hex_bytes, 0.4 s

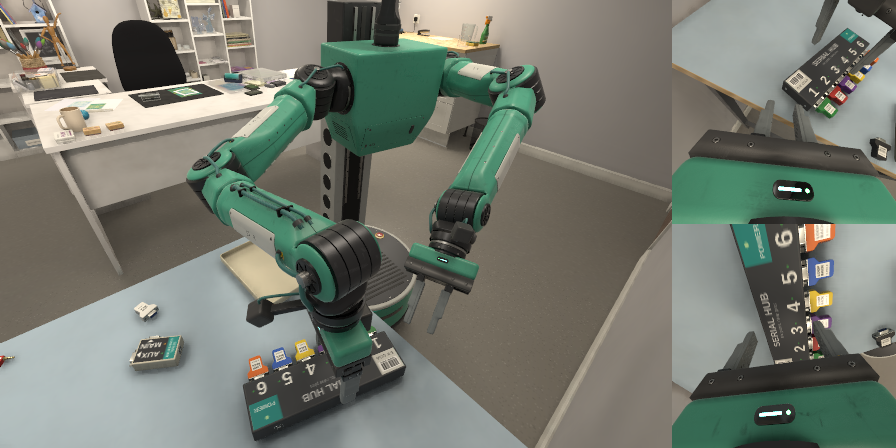R 10 443 247, 1 100 -1, -39 1 92, 84. L 154 443 323, -39 62 -68, -87 1 50, 28. Camera 1300, 2 60 80, 100 -3 0

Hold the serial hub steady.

7E980F8CF7FF8258003D0800800800800800800BE1
